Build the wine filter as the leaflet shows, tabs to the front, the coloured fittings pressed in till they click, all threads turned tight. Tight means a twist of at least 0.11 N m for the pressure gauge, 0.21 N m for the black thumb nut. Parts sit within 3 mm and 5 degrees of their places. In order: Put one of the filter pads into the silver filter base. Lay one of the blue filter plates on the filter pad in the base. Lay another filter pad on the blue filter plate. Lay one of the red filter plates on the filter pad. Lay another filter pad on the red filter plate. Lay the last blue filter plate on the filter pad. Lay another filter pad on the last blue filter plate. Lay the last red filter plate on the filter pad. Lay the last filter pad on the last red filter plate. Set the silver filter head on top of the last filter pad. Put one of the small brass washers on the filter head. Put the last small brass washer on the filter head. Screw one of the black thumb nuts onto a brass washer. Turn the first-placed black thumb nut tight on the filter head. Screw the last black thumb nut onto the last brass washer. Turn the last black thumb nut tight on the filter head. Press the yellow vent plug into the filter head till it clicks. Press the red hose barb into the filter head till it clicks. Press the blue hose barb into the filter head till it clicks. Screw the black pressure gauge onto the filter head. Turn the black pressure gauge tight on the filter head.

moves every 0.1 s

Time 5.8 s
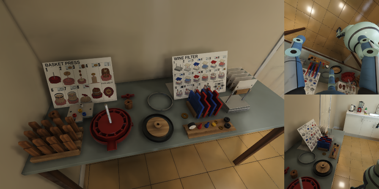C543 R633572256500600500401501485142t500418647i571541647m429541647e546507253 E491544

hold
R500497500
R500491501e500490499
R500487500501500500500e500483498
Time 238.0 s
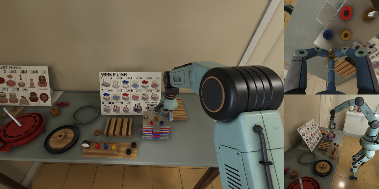C539 R538642379500600500483500599018t500483632i514508632m485508632e548537303 E501540

R500505500
R500505500
R500505500
R500506500
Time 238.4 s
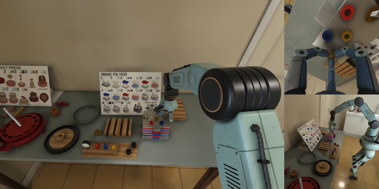C539 R538644379500600500483500599018t500483632i514508632m485508632e548538303 E501540

R500506500
R500505500
R500505500
Ri489493492
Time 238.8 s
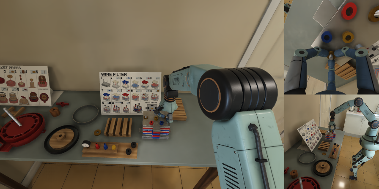C539 R538646379500600500483500599018t500483632i514508632m485508632e548539304 E501540

R500501500
hold
hold
Rt500504498i494496497m506496496
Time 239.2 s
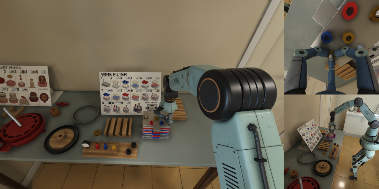C539 R538647379500600500483500599018t500483632i515508632m485508632e548539304 E501540

Rt500500499i499500500m501500500
Rt500498500i502501500m498501500
Rt500496500i504502500m496502500
Rt500494500i505503500m495503500
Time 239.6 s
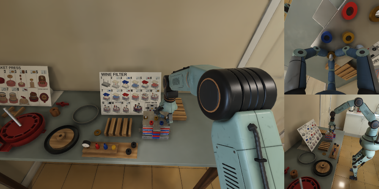C539 R538646379500600500483500599024t500480632i517509632m483509632e548539304 E501540

Rt500496500i504503500
hold
hold
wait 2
R500496500
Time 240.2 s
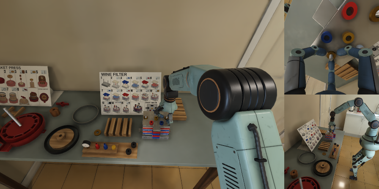C539 R538646379500600500483500599031t500476632i520511632m480511632e548539304 E501540

R500492500
R500485500
R500481500
R500479500
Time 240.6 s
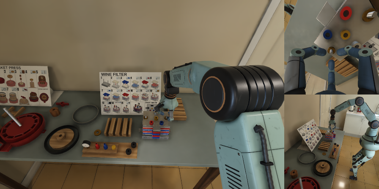C539 R538640379500600500483500599031t500476632i520511632m480511632e548537302 E501540

R500480500
R500486500
R500492500
hold
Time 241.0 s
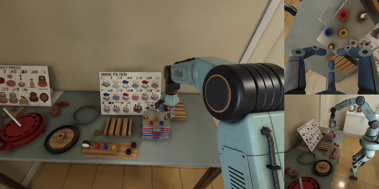C539 R538634379500600500483500599031t500476632i520511632m480511632e548535300 E501540

R500499500
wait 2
Rt500500501i500501501
Rt500493506i506504506m494504506
Rt500479513i522513514m479513514
Rt500457515i536521515m464521515
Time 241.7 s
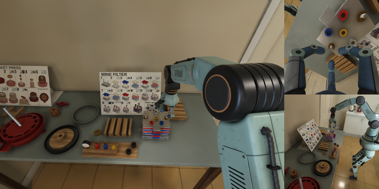C539 R538634379500600500483500599047t500468639i527516639m473516639e548535300 E501540

Rt500456509i542524508m458524508
Rt500464501i529516501m471517501
Ri517509497m483510497
Rt500492498
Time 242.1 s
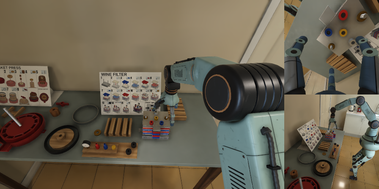C539 R538634379500600500483500599142t500420648i568539648m432539648e548535300 E501540

Ri503502499m497502499
Rt500505500i495498500m505497500
R498499499500498500500t500514500i489494500m511494500
R496497498501497500500m510494500
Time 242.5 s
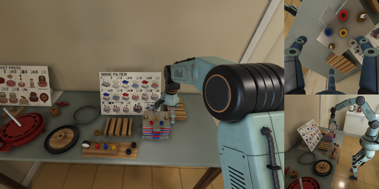C539 R537634378500600500482500598134t500425647i565538647m435537647e548535300 E501540

R493495497501494500500t500509499i491495499m509495499
R489493495501491499500t500505500i491494500m509494500
R484492493501487499500t500504500i490494500m510494500
R481492491501485499500t500505500i489494500m510494500
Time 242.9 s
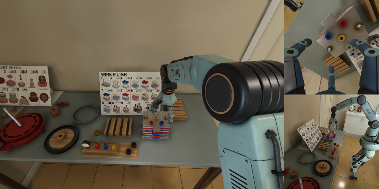C539 R533631376501600502469499595109t500435647i553530647m447530647e546532297 E501540

R479494489501484499500t500507500i490494500m510494500
R478496488501483500500t500508500i490494500m510494500
R477498487500483500500t500508500i490494500m510494500
R476499486500484500500t500508500i490494500m510494500
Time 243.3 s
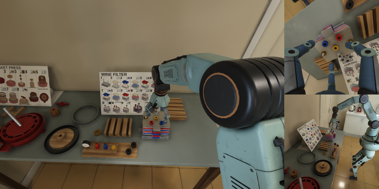C539 R523629371501600503446498584084t500444647i541523647m459523647e543529293 E501540

R476501485500483500500t500508500i489494500m511494500
R476502484500483500500t500508500i489494500m511494500
R476503484500483500500t500511500i489494500m511494500
R476503484500484500500t500512500i495497500m505497500
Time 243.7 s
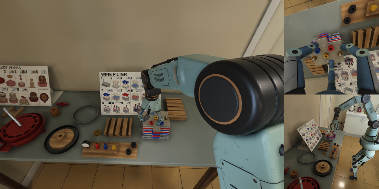C539 R513630364501600504427498568058t500455647i528516647m472516647e539527289 E501540

R477504484500483500500t500512500i496498500m504498500
R478506484499483500500t500513500i498499500
R478508485499483500500t500504499i493496498m507496498
R479510485499483500500t500505500i499499500m501499500
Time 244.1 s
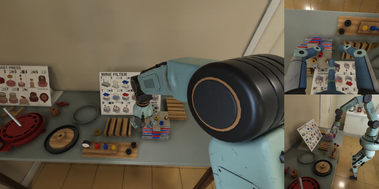C539 R502632357500600504412498547041t500469647i524514646m476514646e535526287 E501540

R480512485500484500500t500506498i494497498m506497498
R481514485500483500500t500512496i489494495m511494495
R483517487499483500500t500501500i502501501m498501501
R485520487499483500500
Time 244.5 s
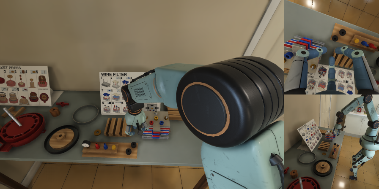C539 R494639351500600503403499523024t500477644i516510644m484510644e531527287 E501540

R486523488499484500500
R487525488499484500500
R488526488498483500500
R489526489498484500500
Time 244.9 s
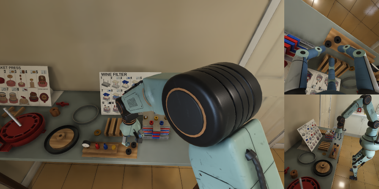C539 R488649346500600501400500498038t500473646i523513647m476514647e526531289 E501540

R490524491499485500500
R492520492500488500500
R494515494500491500500
R496510496500494500500
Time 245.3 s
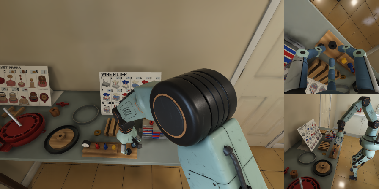C539 R485658342500600500402500479039t500473646i524514647m476514647e522535291 E501540

R498505498500497500500
hold
hold
R500500500
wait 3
R500503501
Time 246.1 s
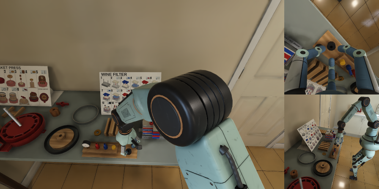C539 R484660342500600500403500476039t500473646i524514647m476514647e521535292 E501540

R500508501
R499514501
R499517502
R499516502
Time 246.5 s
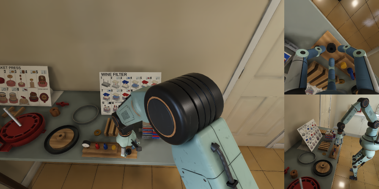C539 R484665342500600500403500476039t500473646i524514647m476514647e520539294 E501540

R499513501
R500512500500500501500
R500511500
R500507500
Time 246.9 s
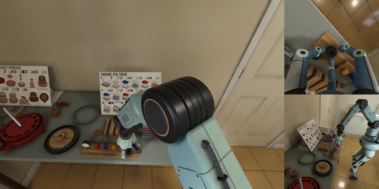C539 R484671342499600500403499476039t500473646i524514647m476514647e518542297 E501540

R500504500
hold
hold
Rt500505500i495497500m505497500
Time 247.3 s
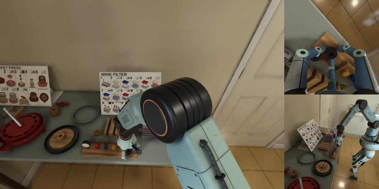C539 R484672342499600500403499476038t500473646i524513647m476514647e518542297 E501540

hold
Rt500505500i495497500m505497500
Rt500505500i495497499m505497499
Rt500499500i499499500m505497500
Rt500502500i497498499m503498499
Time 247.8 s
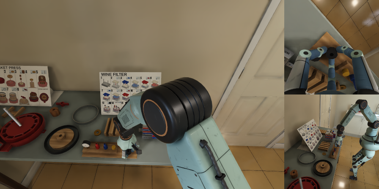C539 R484672342499600500403499476028t500478647i519511647m482510647e518542297 E501540

Rt500506497i491495496m508496496
Rt500509496i488494494m509495494
Rm509495495
hold
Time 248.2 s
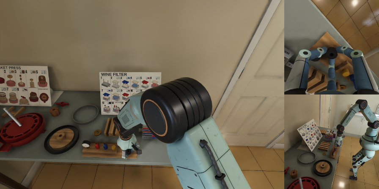C539 R484672342499600500403499476026t500479646i518511647m483510646e518542297 E501540

hold
R500497500
R500493500
R500488500i490493495
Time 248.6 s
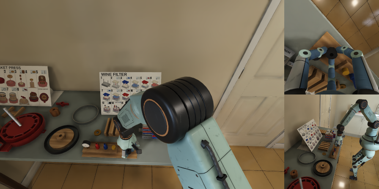C539 R484670342499600500403499476026t500479646i518511646m483509646e519541296 E501540

R499485500
R498483501500498500500
R496483503499494499500
R493482506499489499500
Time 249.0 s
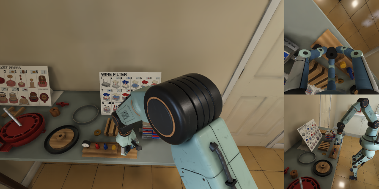C539 R483663343500600500404500472026t500478646i518510646m483509646e520538294 E501540

R491480508500484499500
R492475513500478500500
R495472518500473500500
R503470523500471500500
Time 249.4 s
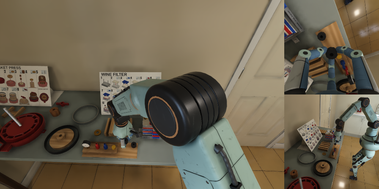C539 R480653348501600500417500444026t500478646i518510646m483509646e521537293 E501540

R510469527500470500500t500509496i488492494m511495495
R518470530499470500500t500510496i487491493m513494494
R524471532499470500500t500511496i486491493
R528474532500470501500
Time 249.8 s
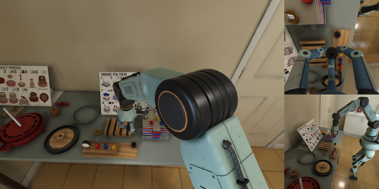C539 R487639361501600499450500413025t500479646i518510646m483510646e526536295 E501540

R530477532500470501500
R531482530500471500500
R529489526501474500500
R525495520501480500500
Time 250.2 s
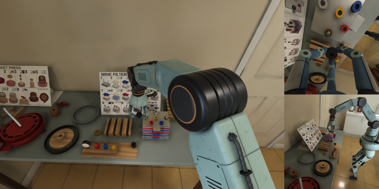C539 R500631374500600500491500400025t500479646i518510646m483510646e532538299 E501540

R520499514500485499500
R512501508500491499500t500509496i488492494m510494495
R506501504500496500500t500507497i490493496m508496497
Ri490493495
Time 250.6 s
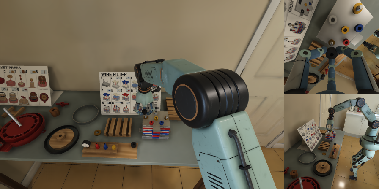C539 R506631378500600500506500400025t500479646i518510647m483510646e534539301 E501540

hold
hold
hold
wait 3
R500501500
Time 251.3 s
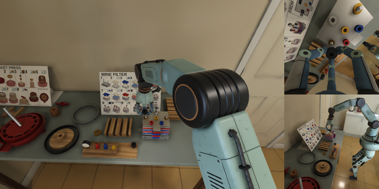C539 R506631378500600500506500400026t500479646i518510647m483510646e534539301 E501540

R501503501
R502504501
R502505501
R502505501
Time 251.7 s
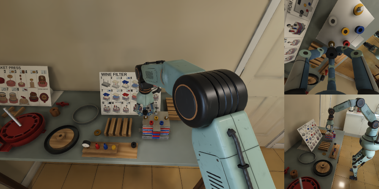C539 R507633378500600500506500400026t500479646i518510647m483510646e534540302 E501540

R502505501
R502506501
R501506501
R501505501
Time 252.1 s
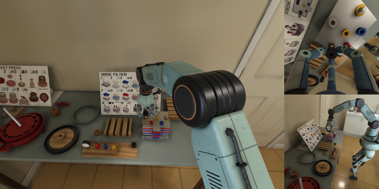C539 R507636379500600500506500400026t500479646i518510647m483510646e534541303 E501540

R501505501
R501505500
R500505500
R500505500
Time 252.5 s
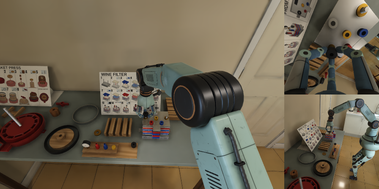C539 R507638379500600500506500400026t500479646i518510647m483510646e534541303 E501540

R500505500
R500505500
R500505500
R500503500
Rt500508497i489492495m510494496
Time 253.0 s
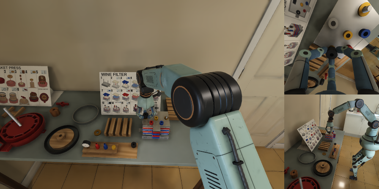C539 R507639379500600500506500400025t500479646i518510647m483510646e534542304 E501540

Rt500510496i487491494m511493495
R500500500t500511496i486490493m512493494
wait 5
R500501500500522500500
R500501500500545500500t500508497i489492495m509495496
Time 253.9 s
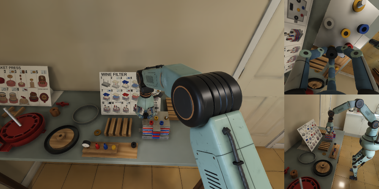C539 R507639379500600500483500402025t500479646i519510647m483510646e534542304 E501540

R500501500500554500500t500507497i490494496m507496497
R500501500500554500500i489493495m508495496
R500501500500555500500t500509496i488493494m509495496
R501501499500556499500
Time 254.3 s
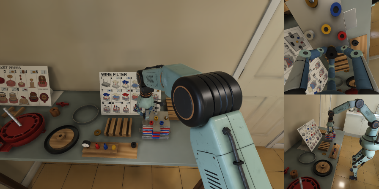C539 R507640379500600500416500446025t500479646i518510646m483510646e534542304 E501540

R500501499500555499500
R500501499500554500500
R500501499500554500500
R500501499500555500500
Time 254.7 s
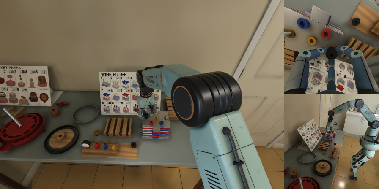C539 R508640379500600500403500524025t500479646i518510646m482510646e534542304 E501540

R499501498500555500500
R499501498500555500500
R499501499500555500500
R499500499500555500500
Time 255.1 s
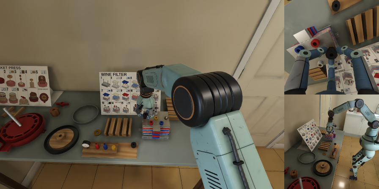C539 R508640379500600500452500588025t500479646i518511646m482510646e534542304 E501540

R499500499500555500500
R498501499500555500500
R498501499500555500500i490491495m511495495
R498500499500555500500
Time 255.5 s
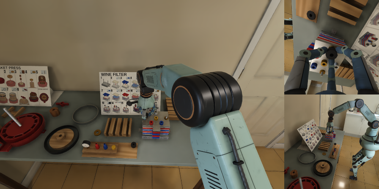C539 R508640379500600500533500595025t500479646i518511646m482510646e534542304 E501540

R498501499500555500500
R498501500500554500500
R498500500500554500500
R498501500501554500500
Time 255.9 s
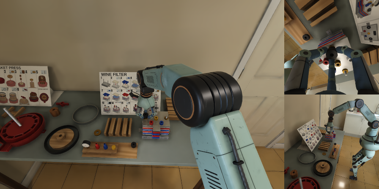C539 R508640379500600500591500541025t500479646i518511647m483510646e534542304 E501540

R498501500501555500500
R498500500500555500500
R498500501500554500500
R499501501500555500500t500506498i491494496m507495497
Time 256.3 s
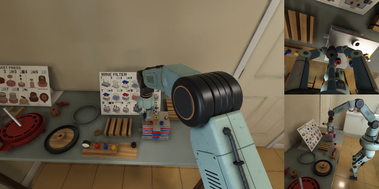C539 R508640379500600500592500461025t500479646i519510647m483511646e534542304 E501540

R499501501500555500500t500502499i497498499m502498499
R499501501500551499500t500499500i501501500m499501500
R499501501500532499500t500497500i503502500m497502500
R500501501500511500500t500496500i503502500m496502500
